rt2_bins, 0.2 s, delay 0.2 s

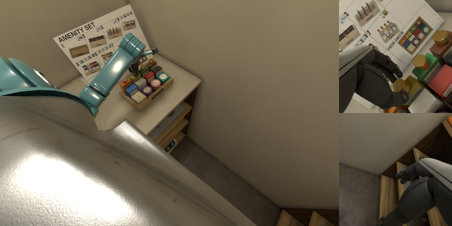R 138 -321 735, 0 0 -100, 88 -48 0, 96, tips 15 -12 123, 21 106 124, 4 106 125. L 391 530 971, 1 -1 -100, -24 -97 0, 28, tips 15 -25 124, 24 -68 125, 7 -68 125. Base. Head 40 58. Camera 85 44 1473, 40 34 -85, 65 -76 0

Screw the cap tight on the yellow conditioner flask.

0 128 128 128 128 128 128 0 128 128 128 128 128 128 128 128 128 128 128 128 128 128 130 181 128 128 128 128 128 128 128 128 128 128 128 128 128 128
